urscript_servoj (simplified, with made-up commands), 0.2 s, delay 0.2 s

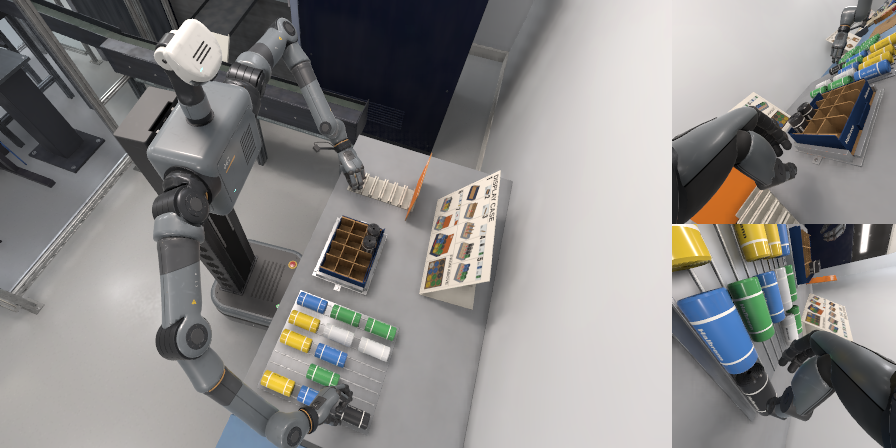R joints 34 74 -87 55 15 47 -2, 562 -511 79, 65 -8 -76, 11 99 -1, 51, tips 17 13 124, 27 80 125, 6 80 125, -13 40 67. L joints -10 86 -33 129 111 1 -54, 413 228 129, 30 -30 -91, -65 63 -42, 20, tips 17 -29 123, 25 -65 124, 6 -65 124, -13 -40 66. Torso joints 805. Base. Camera 535 -560 1275, -11 47 -88, 97 26 2
right: servoj([0.5967, 1.2840, -1.5115, 0.9676, 0.2580, 0.8284, -0.0298])
right: rq_move(120)
right: set_thumb([0.017, 0.013, 0.124])
right: set_index([0.027, 0.080, 0.125])
right: set_middle([0.006, 0.080, 0.125])
right: set_ring([-0.013, 0.040, 0.067])
left: servoj([-0.1810, 1.4929, -0.5754, 2.2510, 1.9322, 0.0257, -0.9342])
left: rq_move(203)
left: set_thumb([0.017, -0.029, 0.123])
left: set_index([0.025, -0.065, 0.124])
left: set_middle([0.006, -0.065, 0.124])
left: set_ring([-0.013, -0.040, 0.066])
set_torso([0.805])
set_base([0.000, 0.000, 0.0000])

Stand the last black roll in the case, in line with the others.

right: servoj([0.5719, 1.1494, -1.5259, 0.7851, 0.2843, 0.8861, -0.0632])
right: set_thumb([0.017, 0.012, 0.124])
right: set_index([0.027, 0.081, 0.125])
right: set_ring([-0.013, 0.040, 0.066])
left: servoj([-0.1857, 1.4916, -0.5709, 2.2512, 1.9301, 0.0245, -0.9337])
left: set_ring([-0.013, -0.041, 0.066])
set_base([0.000, 0.000, -0.0001])
